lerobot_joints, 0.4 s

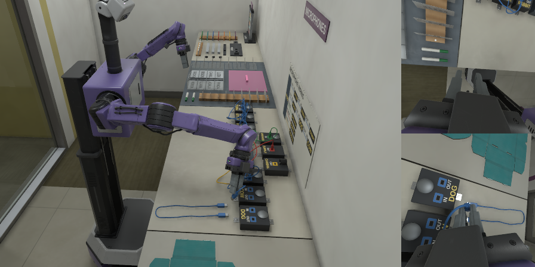R joints 111 32 42 69 -51 -106 126, 582 -401 110, -15 -55 -82, -86 -34 38, 11. L joints 132 117 83 119 -19 -148 67, 310 490 264, 20 -22 -96, -6 -98 21, 28. Torso joints 726. Base. Camera 505 -1312 951, -5 84 -54, 100 6 0
{"right_j1.pos": 110.7, "right_j2.pos": 31.5, "right_j3.pos": 41.6, "right_j4.pos": 69.2, "right_j5.pos": -50.7, "right_j6.pos": -106.3, "right_j7.pos": 126.0, "right_grip.pos": 11, "left_j1.pos": 132.0, "left_j2.pos": 116.8, "left_j3.pos": 82.7, "left_j4.pos": 118.7, "left_j5.pos": -18.6, "left_j6.pos": -148.0, "left_j7.pos": 66.8, "left_grip.pos": 30, "t1.pos": 725.9, "forward.pos": 0.0, "left.pos": 0.0, "turn_left.pos": 0.0}

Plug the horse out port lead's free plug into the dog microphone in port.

{"right_j1.pos": 104.4, "right_j2.pos": 25.0, "right_j3.pos": 40.3, "right_j4.pos": 55.7, "right_j5.pos": -58.3, "right_j6.pos": -94.5, "right_j7.pos": 144.5, "right_grip.pos": 0, "left_j1.pos": 132.1, "left_j2.pos": 116.7, "left_j3.pos": 82.6, "left_j4.pos": 118.6, "left_j5.pos": -18.6, "left_j6.pos": -147.9, "left_j7.pos": 66.7, "left_grip.pos": 30, "t1.pos": 725.7, "forward.pos": 0.0, "left.pos": 0.0, "turn_left.pos": 0.0}
